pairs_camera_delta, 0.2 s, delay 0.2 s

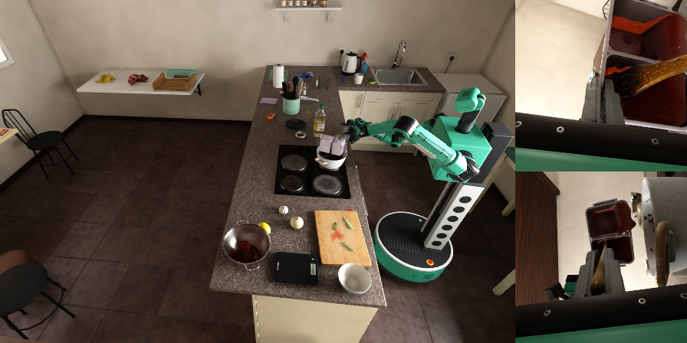R 617 -296 2023, -71 35 -61, -5 84 55, 8. L 539 -208 1814, -93 33 -15, 10 64 76, 3. Base. Camera 1305, -3 -76 -65

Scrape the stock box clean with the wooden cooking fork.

R: position x=+10 y=-17 z=+8 rotation rx=+9.5 ry=+3.3 rz=-3.4 grip=-8 | L: position x=+1 y=-1 z=+0 rotation rx=+0.1 ry=-0.1 rz=+0.4 grip=-3 | base forward=+0 left=+0 turn_left=+0.0
